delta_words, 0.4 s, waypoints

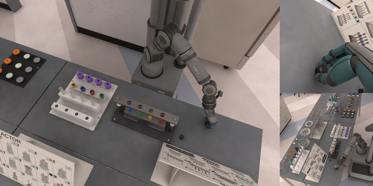R 378 975 387, 0 100 0, 21 0 -98, 14, tips 13 24 104, 21 50 106, 5 51 105. Base. Camera 990, 2 86 50, 100 -2 0

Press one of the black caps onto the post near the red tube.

R left 12 up 40 near 3 cw 1 close 14t501510498i498494498m500494498 B500500500
